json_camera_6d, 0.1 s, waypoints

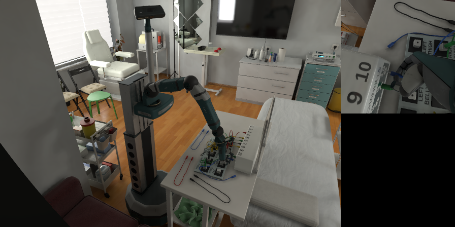R 411 315 1490, 73 48 48, -46 87 -15, 1, tips 19 34 107, 19 56 108, 7 45 62. Base. Camera 1915, -3 -87 -49
{"arm": {"position": [0.411, 0.315, 1.490], "rotation": [0.495, 0.112, -0.862, -0.464, 0.873, -0.153], "gripper": 0.001, "thumb": [0.019, 0.034, 0.107], "index": [0.019, 0.056, 0.108], "middle": [0.007, 0.045, 0.062]}, "base": [0.000, 0.000, 0.000]}

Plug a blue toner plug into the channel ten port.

{"arm": {"position": [0.411, 0.316, 1.492], "rotation": [0.497, 0.103, -0.861, -0.459, 0.874, -0.161], "gripper": 0.001, "thumb": [0.019, 0.041, 0.103], "index": [0.020, 0.050, 0.105], "middle": [0.007, 0.045, 0.063]}, "base": [0.000, 0.000, 0.001]}
